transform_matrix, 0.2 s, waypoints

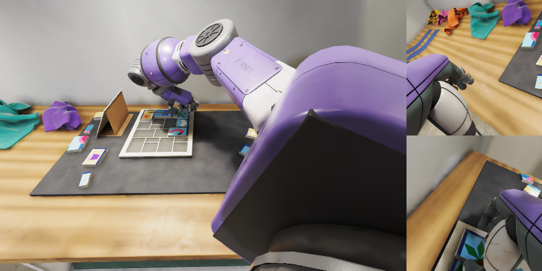R 516 -553 31, 9 -23 -97, -87 -49 3, 31, tips 16 15 108, 16 78 108, 6 43 74, -10 40 66. L 484 -31 206, 0 0 -100, -100 0 0, 96, tips 15 12 123, 21 -106 124, 4 -106 125, -13 -107 122. Base. Head -61 40. Camera 158 -74 404, 38 -67 -64, -87 -49 0
right matrix: 0.479 -0.873 0.094 0.516 -0.844 -0.487 -0.226 -0.553 0.243 0.029 -0.969 0.031; gripper: 0.031; thumb: 0.016 0.015 0.108; index: 0.016 0.078 0.108; middle: 0.006 0.043 0.074; ring: -0.010 0.040 0.066
left matrix: 0.000 -1.000 0.000 0.484 -1.000 0.000 0.000 -0.031 0.000 0.000 -1.000 0.206; gripper: 0.096; thumb: 0.015 0.012 0.123; index: 0.021 -0.106 0.124; middle: 0.004 -0.106 0.125; ring: -0.013 -0.107 0.122
base: 0.000 0.000 0.000
head: -1.056 0.698

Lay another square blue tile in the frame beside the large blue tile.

right matrix: 0.479 -0.873 0.095 0.516 -0.843 -0.487 -0.226 -0.553 0.243 0.029 -0.969 0.045; thumb: 0.015 0.015 0.108; ring: -0.010 0.040 0.065
left matrix: 0.000 -1.000 0.000 0.484 -1.000 0.000 -0.001 -0.031 0.001 0.000 -1.000 0.206
